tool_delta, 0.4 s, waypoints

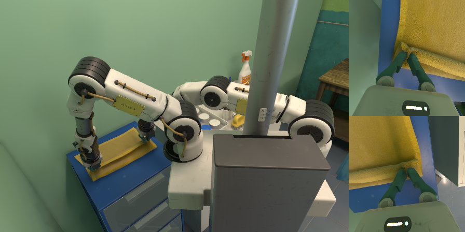R -175 684 775, -17 96 23, 80 0 60, 2. L -381 705 633, -18 95 24, 80 0 61, 3. Camera 748, -4 59 81, 100 6 0

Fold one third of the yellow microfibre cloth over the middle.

R508502535501503500498 L500500511501501500497
